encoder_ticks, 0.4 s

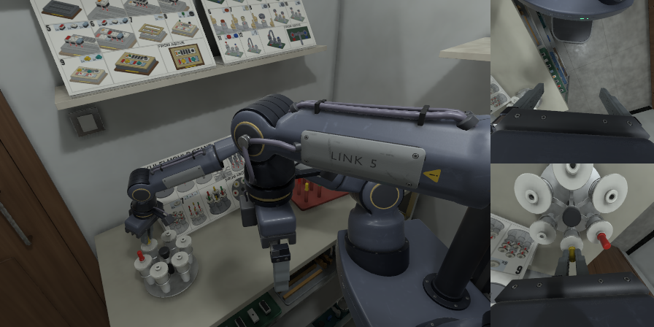R joints 6 62 8 41 -38 64 36, 719 -293 142, 24 -13 -96, 48 87 0, 11. L joints -41 20 0 86 -15 88 43, 377 25 376, 0 0 -100, 0 100 0, 110. Torso joints 587. Base. Camera 424 317 727, -5 -86 -51, -99 11 -9
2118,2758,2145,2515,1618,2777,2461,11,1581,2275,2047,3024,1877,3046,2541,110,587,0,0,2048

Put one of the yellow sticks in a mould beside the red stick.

2117,2759,2145,2511,1619,2780,2459,22,1581,2276,2047,3024,1877,3046,2541,110,587,0,0,2048
